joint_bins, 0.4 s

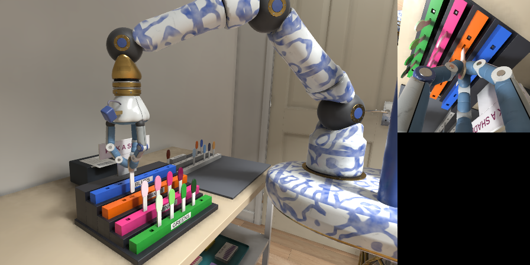R joints -52 41 -10 73 10 68 44, 439 404 159, -4 1 -100, 100 -5 -4, 0, tips 0 -8 146, 6 4 144, -6 5 144. Torso joints 516. Base. Camera 28 758 325, 53 -83 -18, -84 -55 3

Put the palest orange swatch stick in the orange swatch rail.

128 131 129 130 128 124 128 16 128 129 127 128 128 128 127 128 128 128 128 128 128
